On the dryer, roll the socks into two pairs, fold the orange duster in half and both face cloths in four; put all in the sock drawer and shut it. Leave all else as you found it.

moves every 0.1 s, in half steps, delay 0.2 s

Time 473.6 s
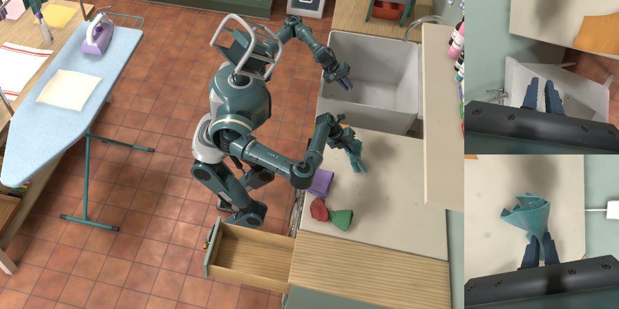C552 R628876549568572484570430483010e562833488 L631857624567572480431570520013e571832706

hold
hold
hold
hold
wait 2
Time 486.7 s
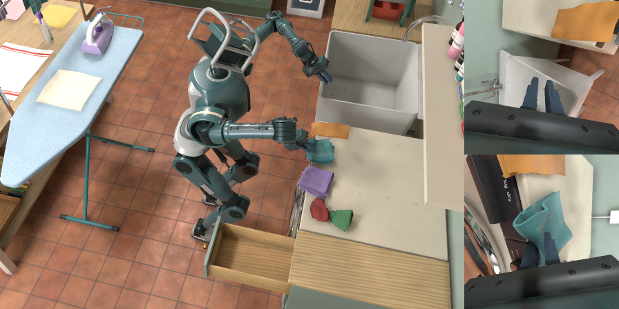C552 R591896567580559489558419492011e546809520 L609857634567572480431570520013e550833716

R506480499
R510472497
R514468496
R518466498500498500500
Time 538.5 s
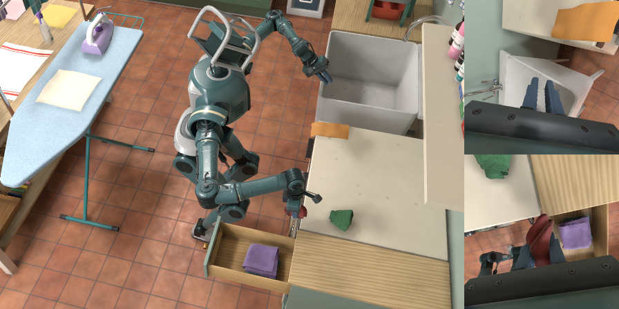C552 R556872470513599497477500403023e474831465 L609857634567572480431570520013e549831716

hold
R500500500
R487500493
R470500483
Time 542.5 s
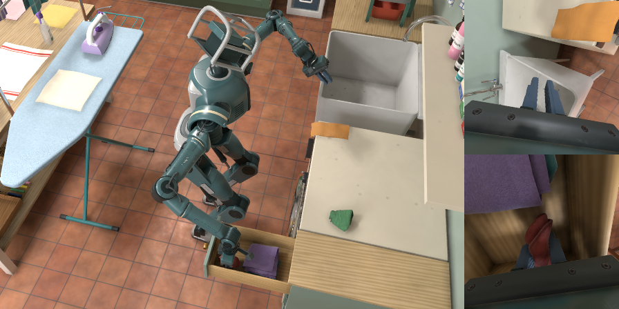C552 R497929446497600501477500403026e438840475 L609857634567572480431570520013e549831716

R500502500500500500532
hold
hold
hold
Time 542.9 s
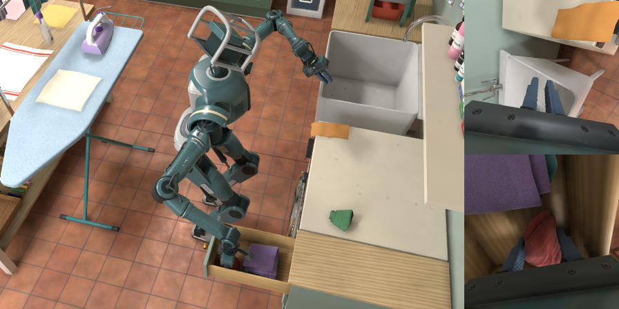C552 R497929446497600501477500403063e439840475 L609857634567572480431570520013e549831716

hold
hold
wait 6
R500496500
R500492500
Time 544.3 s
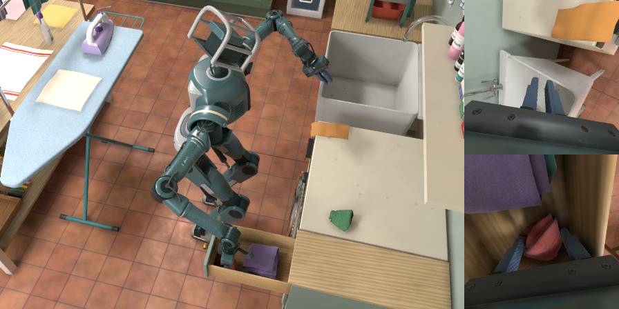C552 R497927446497600501477500403068e437840476 L609857634567572480431570520013e549831716

R500466500e485506510
R502464500
R500462500
R502460500
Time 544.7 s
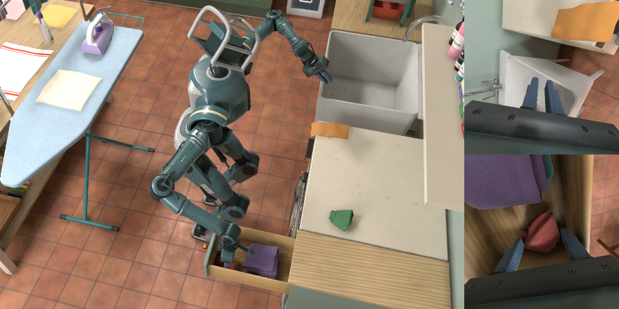C552 R497919446497600501477500403068e435840477 L609857634567572480431570520013e549831716

R504456502
R508454503
R511454505e496502502
R511454505e502508500
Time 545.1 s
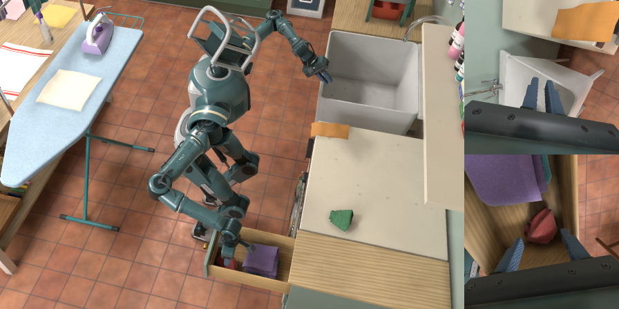C552 R498910447497600501477500403068e433839478 L609857634567572480431570520013e549831716

R508462503
R508474503
R504488502
hold
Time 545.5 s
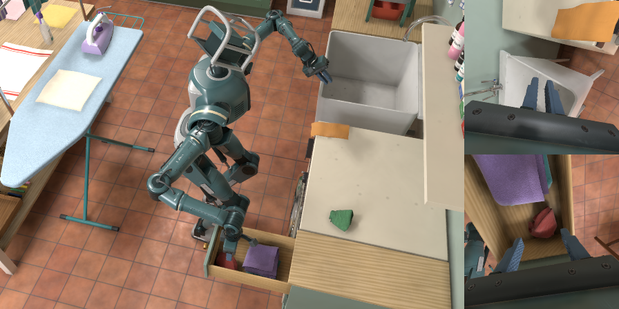C552 R500902448497600501478500403068e433840478 L609857634567572480431570520013e549831716

R500500500
hold
R502498502500500500532
R508490503
R519480506498502498500
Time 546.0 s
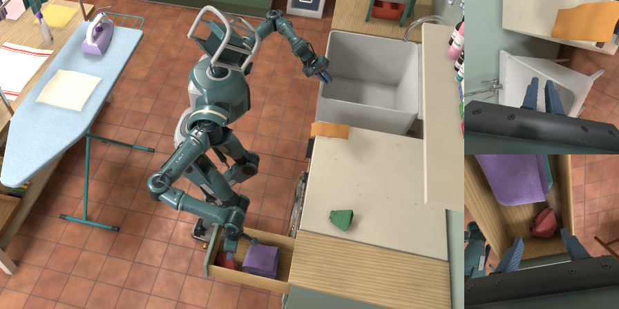C552 R500901448497600501478500403072e433840478 L609857634567572480431570520013e549831716

R535468508498502496500
R546458513500504496500
R556452516500504496500
R560450517497504494500
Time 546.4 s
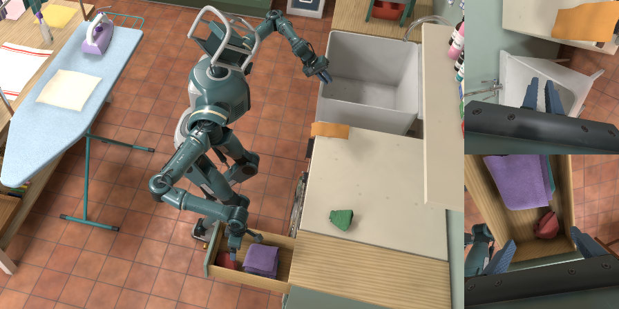C552 R507895450499600500476500403100e437839476 L609857634567572480431570520013e549831716

R565452521497504494500
R567456520499504494500
R569464520499504494500
R571470520499504494500
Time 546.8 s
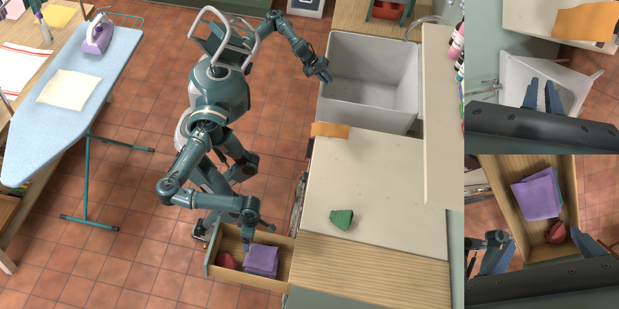C552 R520885454503600499473500404100e446838471 L609857634567572480431570520013e549831716

R573474522498504496500
R575478523498504496500
R580480527500504496500
R584482528500504496500
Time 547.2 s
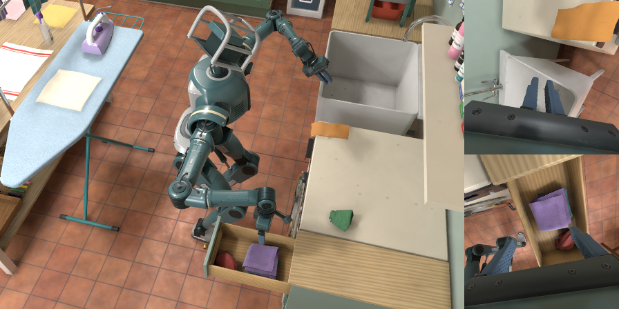C552 R536879459506600497470499405100e458835467 L609857634567572480431570520013e549831716

R586484528500504496500
R588484528497504494500
R590484530497504494500e581478501
R588486530500504496500e583474504
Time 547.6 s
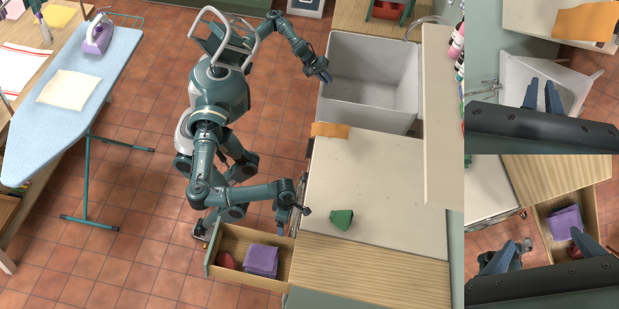C552 R554875465508600497467500406100e475832465 L609857634567572480431570520013e549831716

R588486528500504496500
R588492526498504496500
R585494524498504496500
R581498523497502494500
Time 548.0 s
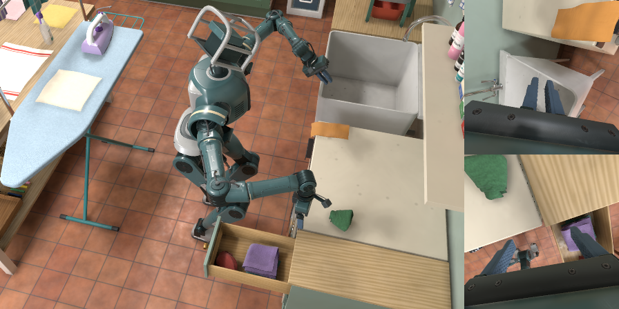C552 R573872471511599496464500407100e492827467 L609857634567572481431570520013e549831716

R581504521497502494500
R583508518500504496500
R585516518500506496500
R581524517498504496500
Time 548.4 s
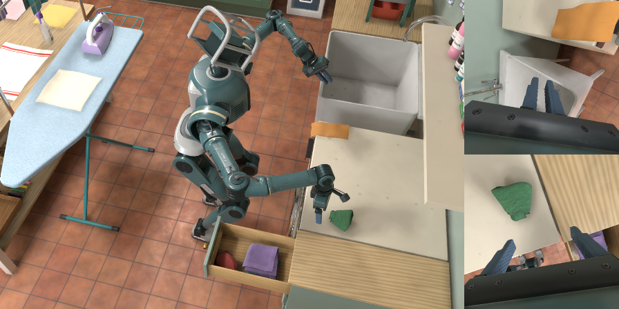C552 R591873476513599494462500408100e509826472 L609857634567572480431570520013e549831716

R568530514498504496500
R553534508498504496500
R534536502
R518536498
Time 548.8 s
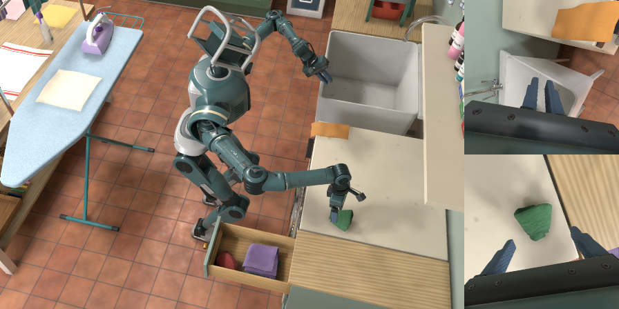C552 R605879479515599493459500409100e522828480 L609857634567572480431570520013e549831716

R510538497
R506540497
R502536500
R500532500
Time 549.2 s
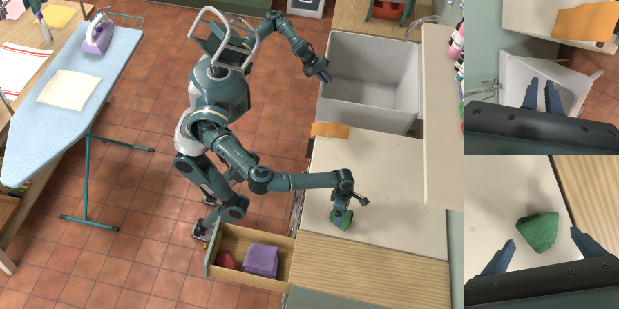C552 R608887479515599493458500409100e524832481 L609857634567572480431570520013e549831716

R500528500
R500526500
R500522500
R498520500
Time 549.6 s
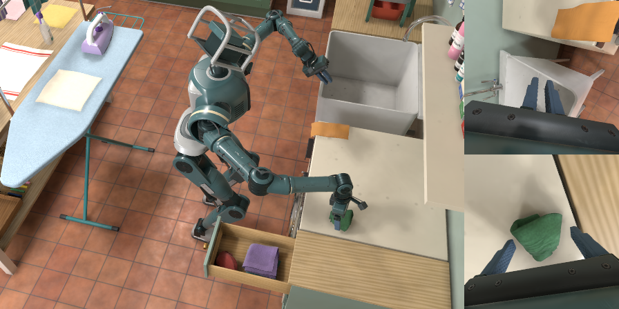C552 R609893479515599492458500409100e525835481 L609857634567572480431570520013e549831716

R500514498
R500508498
hold
hold
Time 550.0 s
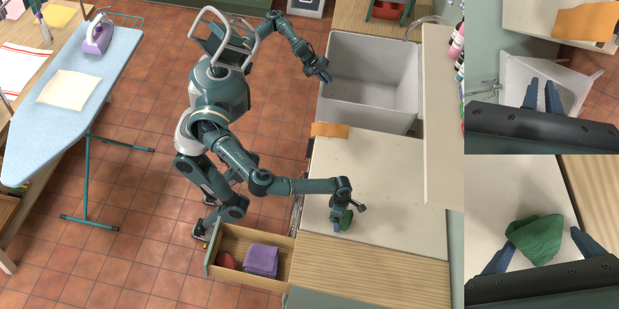C552 R608896479515599492458499409100e525836481 L609857634567572480431570520013e549831716

R500500500
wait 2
R500502500
R500504500
R500504500
R500504500
R500506500
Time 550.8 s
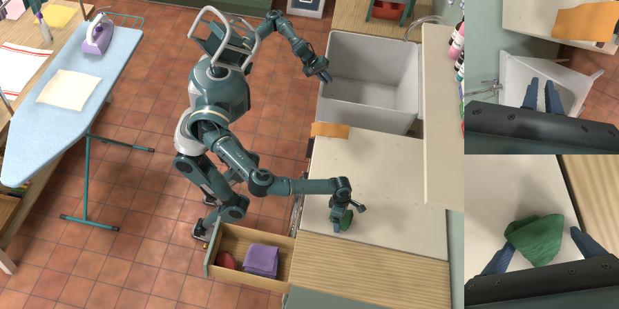C552 R608897479516598492458500409100e525836481 L609857634567572480431570520013e549831716

R500506500
R500506500e504494502
hold
R500500500e500506500
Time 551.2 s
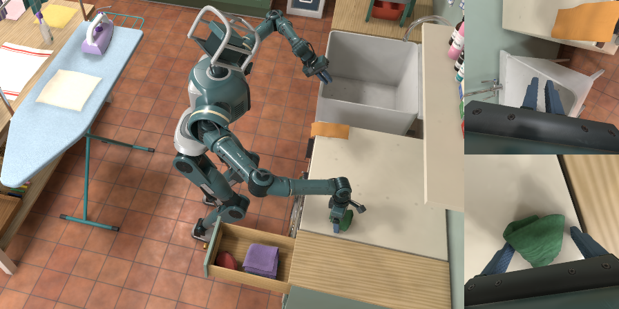C552 R608898479516598493458500409100e525836482 L609857634567572480431570520013e549831716

Re496508498
hold
hold
hold
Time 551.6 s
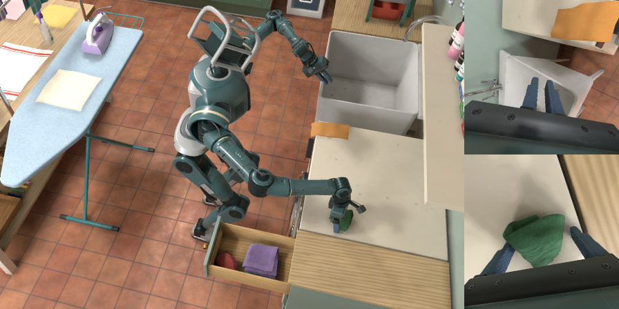C552 R608898479516598493458500409100e525837481 L609857634567572480431570520013e549832716

hold
R500500500500500500460
R500500500500500500460
R500500500500500500460
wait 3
R500500500500500500460
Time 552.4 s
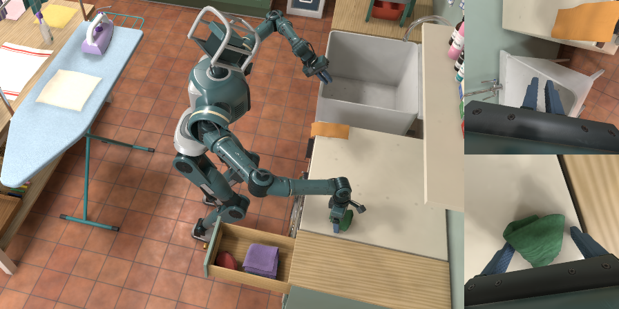C552 R608898479516598493458500409092e525836481 L609857634567572480431570520013e550832716

R500500500500500500460
R500500500500500500490
R500500500500500500490
R500500500500500500490
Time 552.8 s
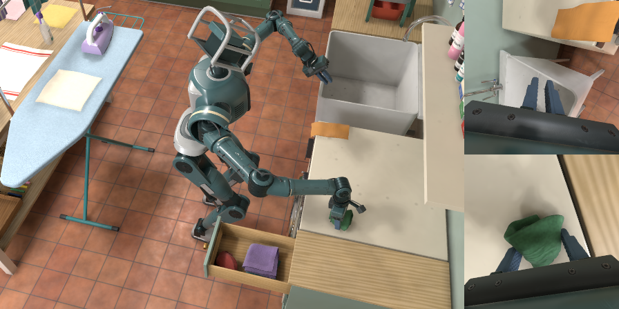C552 R608898479516598492458500409063e525836481 L609857634567572480431570520013e550832716

R500500500500500500490
R500500500500500500490
R500500500500500500490
R500500500500500500490
